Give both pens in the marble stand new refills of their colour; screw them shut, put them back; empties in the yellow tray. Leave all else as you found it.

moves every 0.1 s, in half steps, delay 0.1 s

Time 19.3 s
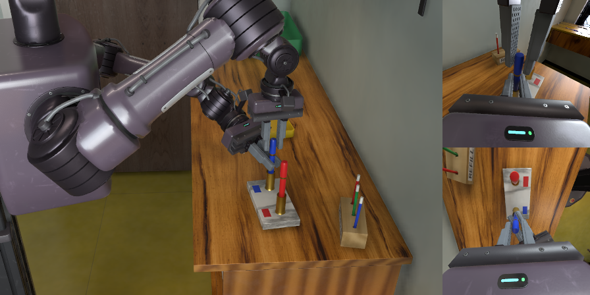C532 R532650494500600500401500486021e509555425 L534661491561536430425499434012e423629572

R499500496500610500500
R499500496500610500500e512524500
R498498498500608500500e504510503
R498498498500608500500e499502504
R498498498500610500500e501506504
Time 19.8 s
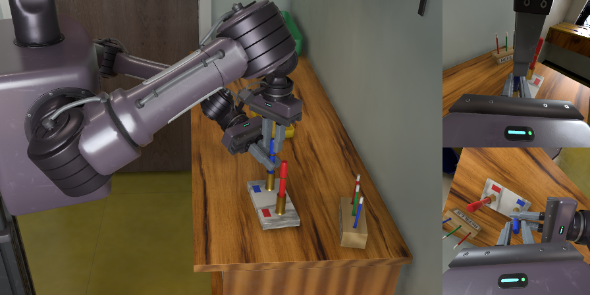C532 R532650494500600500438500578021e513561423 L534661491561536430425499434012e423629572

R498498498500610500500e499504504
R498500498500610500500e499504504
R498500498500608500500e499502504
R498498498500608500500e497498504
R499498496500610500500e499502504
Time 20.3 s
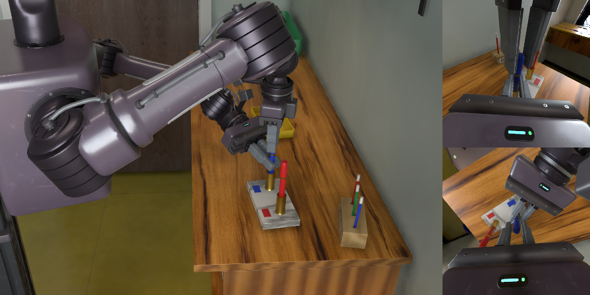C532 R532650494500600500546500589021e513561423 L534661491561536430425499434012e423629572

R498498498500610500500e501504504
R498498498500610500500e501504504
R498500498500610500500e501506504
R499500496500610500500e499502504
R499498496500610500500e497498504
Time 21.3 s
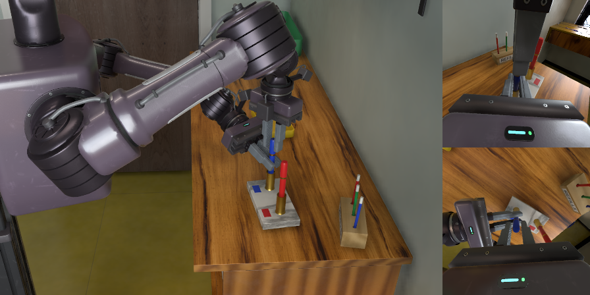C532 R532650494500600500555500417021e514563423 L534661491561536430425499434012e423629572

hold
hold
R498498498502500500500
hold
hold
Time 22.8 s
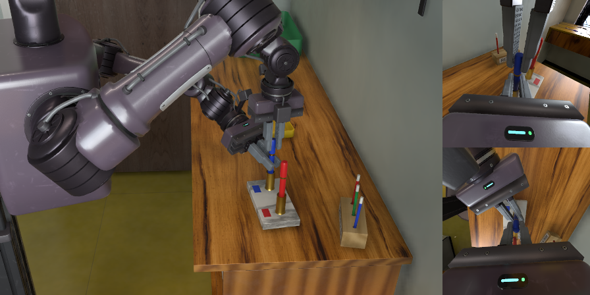C532 R532650494500600500591500541013e507553425 L534661491561536430425499434012e423629572

R496498497500390500500e486490510
R496498497500392500500e497500506
R496498497500392500500e499502504
R496498497500390500500e497500506
R496498497500390500500e499502504
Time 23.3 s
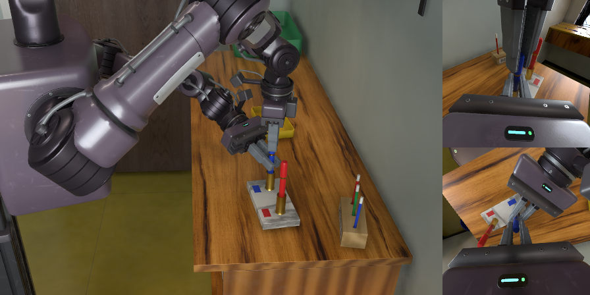C532 R532650494500600500510500599013e504549427 L534661491561536429424500434012e423629572

R496498497500390500500e502504502
R496498497500392500500e504504503
R497498495500390500500e504506503
R499498496500390500500e504504503
R499498496500392500500e499502504
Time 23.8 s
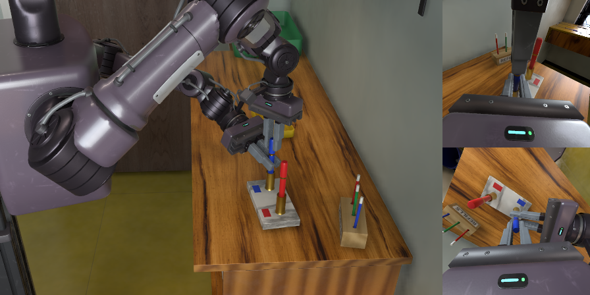C532 R532650494500600500419501559013e503549427 L534661491561536429424500435012e423629572

R499498496500392500500e497500506
R497498495500390500500e499502504
R499498496500390500500e504504503
R499498496500390500500e504506503
R499498496500392500500e504506503
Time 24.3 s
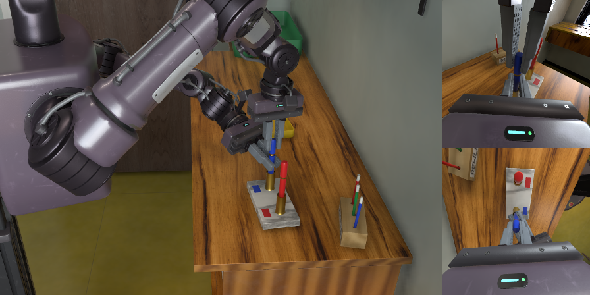C532 R532650494500600500409500459013e503548427 L534661491561536430424500434012e423629572

R498498498500392500500e497500504
R498498498500390500500
R498496498500398500500
R498492498500438500500
R499490496500478500500
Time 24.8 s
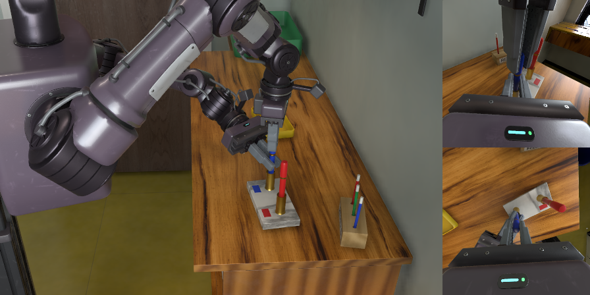C532 R532650494500600500487500401013e500546428 L534661491561536430425500434012e423629572

R499492496
hold
hold
R498498498502502500510
R498502498502502500508
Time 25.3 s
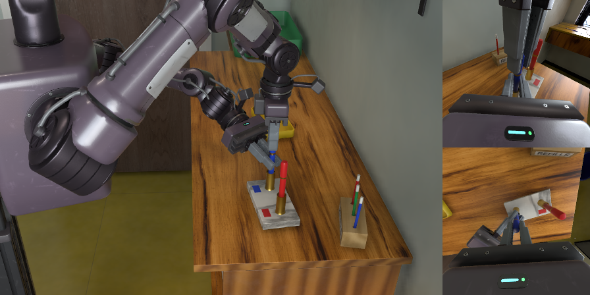C532 R532650494500600500497500400013e499545429 L534660491561536430425500434012e423629572

R499502496500500500500
R499500496500508500500
R498498498500546500500
R498498498500586500500
R498500498502606500500
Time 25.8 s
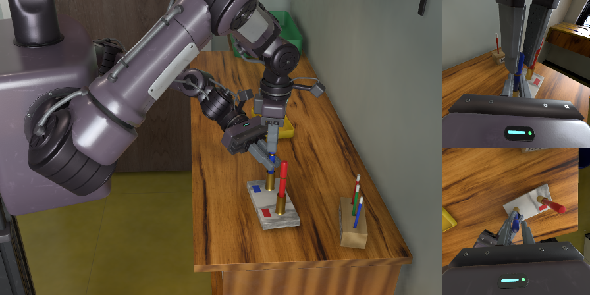C532 R532650494500600500473500404021e501546428 L534661491561536430425499434012e423629572

R498500498502610500500
R498498498500608500500
R498498498500608500500
R498500498500610500500
R499500496500610500500
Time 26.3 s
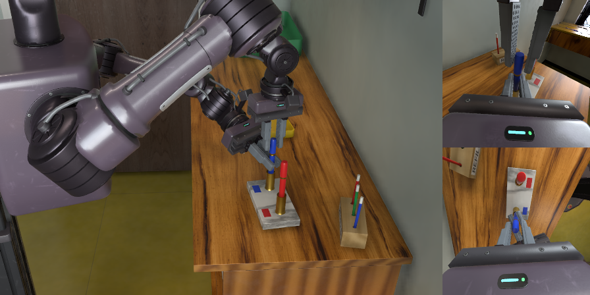C532 R532650494500600500403500475021e508553425 L534661491561536430425499434012e423629572

R498498498500608500500
R498498498500608500500
R498500498500608500500
R498500498500608500500e506512503
R498498498500610500500e499502506
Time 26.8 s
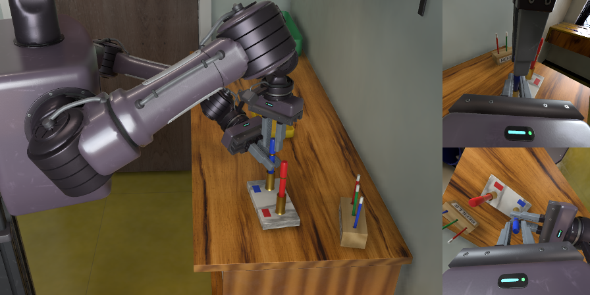C532 R532650494500600500429500571021e513561423 L534661491561536430425499434012e423629572

R496498497500610500500e499502506
R499500496500608500500e497498506
R499498496500608500500e499502504
R498498498500610500500e501504504
R498500498500610500500e499502506
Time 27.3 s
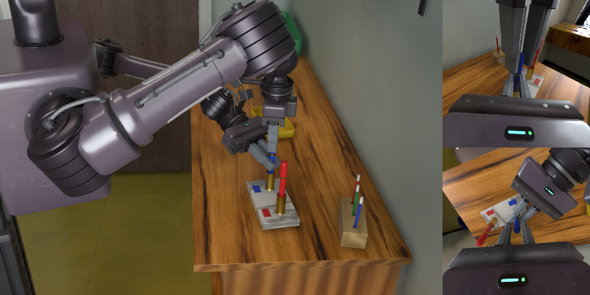C532 R532650494500600500525500597021e513561423 L534661491561536430425499434012e423629572

R498498498500610500500e501506504
R498498498500608500500e499504504
R499498496500608500500e497498506
R498498498500610500500e499502504
R498498498500610500500e499502504
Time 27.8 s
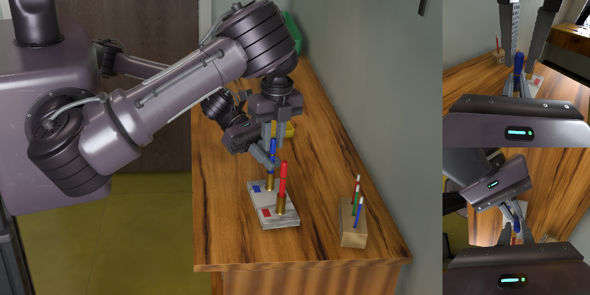C532 R532650494500600500596500527021e513561423 L534661491561536430425499434012e423629572

R498500498500602500500
R498500498500564500500
hold
hold
R499498496500500500479
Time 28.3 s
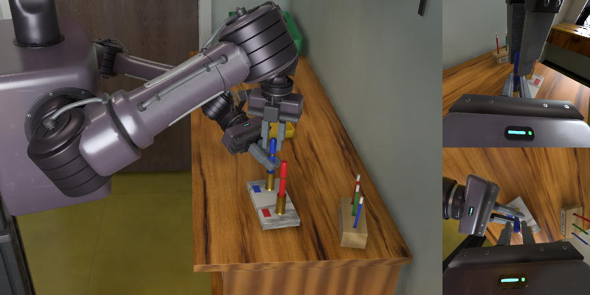C532 R532650494500600500595500468021e514563423 L534661491561536430425499434012e423629572

hold
hold
hold
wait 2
R498498498500492500500e495494505
R498498498500454500500e491486507
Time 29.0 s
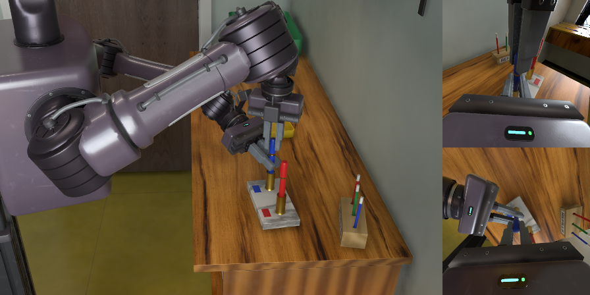C532 R532650494500600500595500468013e514563423 L534661491561536430425499434012e423629572

R496498497500412500500
R496498497500394500500e482476509
R496498499502390500500
R496498499502390500500
R498498498500390500500e478474513
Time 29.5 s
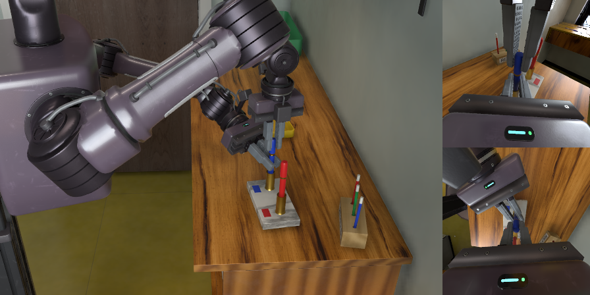C532 R532650494500600500591500542013e511557424 L534661491561536430425500434012e423629572

R496498497500390500500
R496498497500392500500
R496498497500390500500e473476514
R496498497500390500500e482484511
R496498497500392500500e497500506
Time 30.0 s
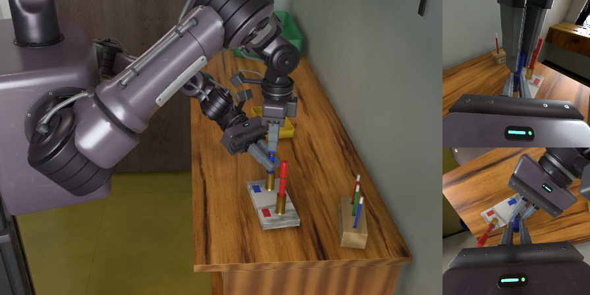C532 R532650494500600500509500600013e504550427 L534661491561536430425500434012e423629572

R496500497500390500500e502504502
R496500497500390502500e498500502
R497498495500392502500e499502504
R497498495500392500500e502504502
R497498495500390500500e502504502
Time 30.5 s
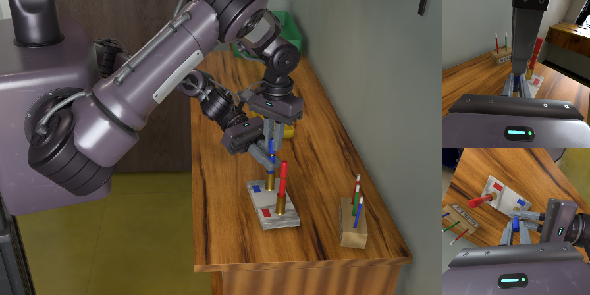C532 R532650494500600500419500558013e503549427 L534661491561536429424500434012e423629572

R497498495500390500500e501504504
R499498496500392502500e503504505
R499498496500392502500e501504506
R499500496500392500500e499502508
R499500496500390498500e499502506
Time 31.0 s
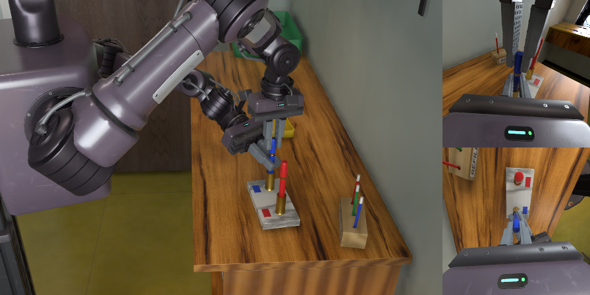C532 R532650494500600500413500450013e503548427 L534661491561536430425499434012e423629572

R499498496500390498500e503506505
R499498496498392500500
R498498498498400500500
R498494498500436500500
R498490498
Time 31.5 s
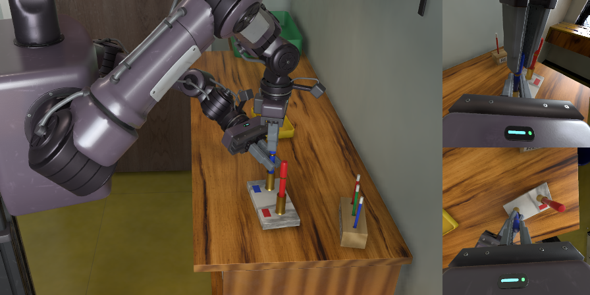C532 R532650494500600500487500401013e501547428 L534661491561536430425499434012e423629572

hold
hold
R498498498500500500500
hold
R498496498 L498498498500500500511
R499484496
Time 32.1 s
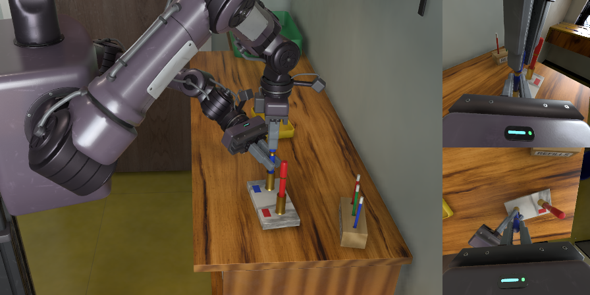C532 R532649494500600500497500400013e500545428 L534661491561536430425499434012e423629572

R499470494
R497456483505500495500
R496450465508500489500
R497462433515500482500 L498496498502500500500
R493482406521500473500 L496492497506500503500
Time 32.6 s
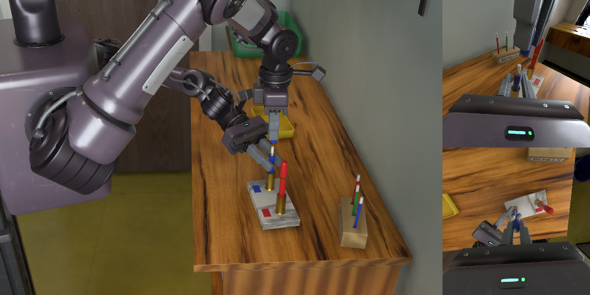C532 R532639489506600504497505400013e496537415 L534661491561536430425499434023e423629572

R489494393525500470500e504490353 L496480499515500510500
R489498395523500471500e519524343 L493466503521500520497
R493500420518500477500e520540376 L493458507526500525500
R496500449511500484500e513536419 L490458509528502525500
R496500475e508520463 L495472507521500518500
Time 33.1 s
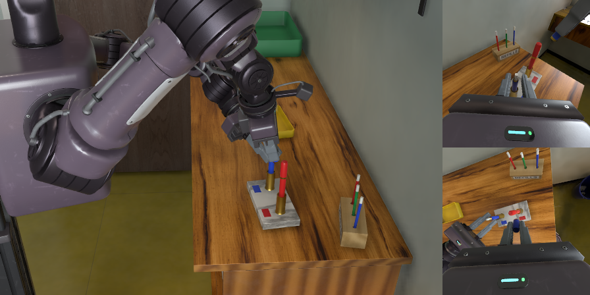C532 R530638465529593523500524403013e498540382 L533655492555554436425499434023e429623573

L497486504511500508500
L498496500504500503500
L498498500500500502487
L498500498500500500500
hold
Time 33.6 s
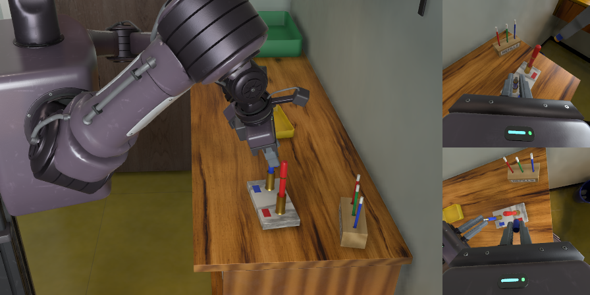C532 R529638462532592525501526403013e499542378 L533651493550565442425499434006e436619573

hold
L498498500500500500497
hold
hold
L498498498500500500508
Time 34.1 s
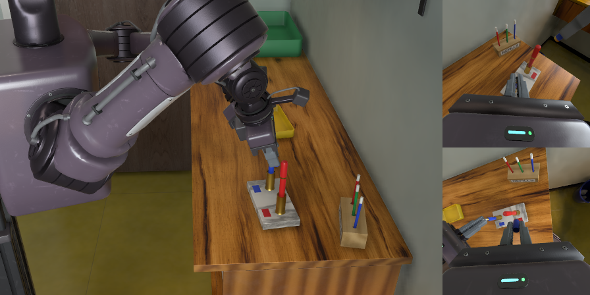C532 R529638462532592525501526403013e499542378 L533651493550565442425500434004e436619573

hold
hold
hold
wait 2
L498484500
L498466500
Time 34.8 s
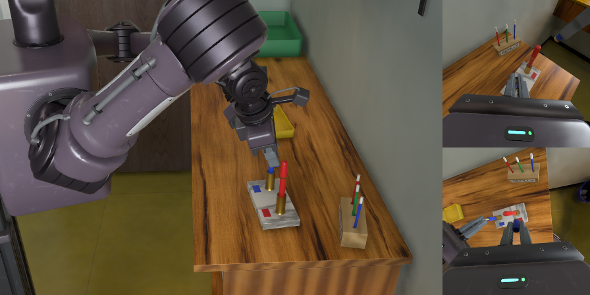C532 R529638462532592525501526403013e499542378 L533650493550564442425500434005e436618573

R498498498502500498500 L498440498
L498420498
L498408500
L499412504504502499500
L502444527518504499500
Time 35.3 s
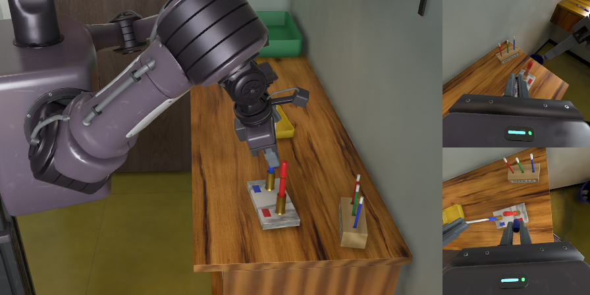C532 R529638462532591525501527404013e499542377 L533631493550565443425500434005e440613573

L506480552535508500500e520440501
L511522579553512498500e513416504
Re502500502 L514552602567516501500e512406500
L514564612572520504500e516408490
L512564613573524510500e526410478
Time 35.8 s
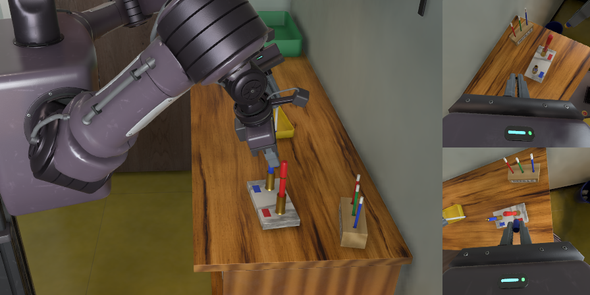C532 R529638462532591525501526404013e499542377 L536634513545584471418527450005e445594573

L512562613572524516500e536414465
L512562615570524519500e546426455
L512562613569526523500e556438442
R498500500 L510560613566526529500e567462434
L510556611563526535500e574492431
